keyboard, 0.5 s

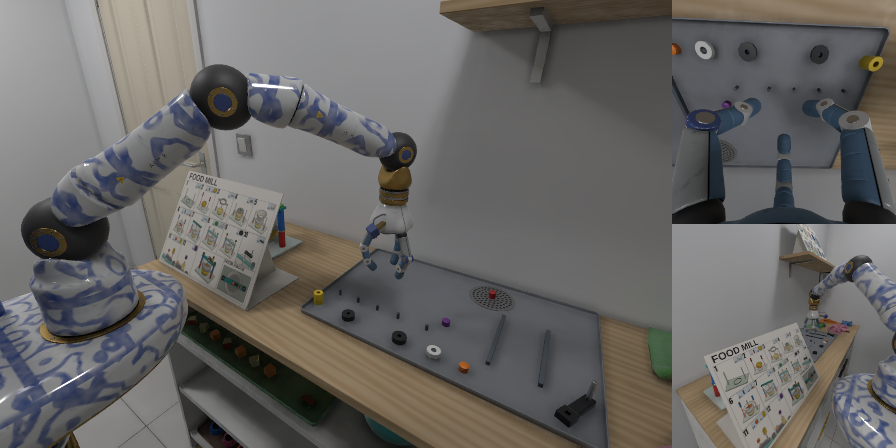R 118 362 641, 0 100 0, -45 -1 89, 52, tips 0 -38 147, 28 16 147, -27 16 147. Base. Camera 504, 0 38 92, 100 0 0

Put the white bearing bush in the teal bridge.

> d29 f26 s49 q3 x21 thumb 0 9 -3 index -12 -7 -5 middle 10 -6 -5
